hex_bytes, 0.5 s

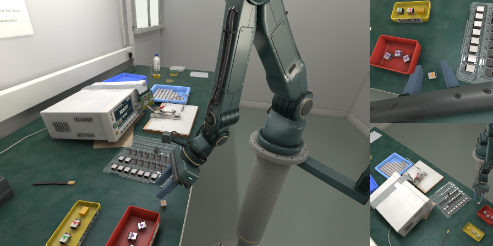R -49 431 394, -62 78 -11, -17 0 99, 37. Camera 1279, 2 49 87, 100 -4 0

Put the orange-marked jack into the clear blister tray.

6977BA9718077D9805A9D
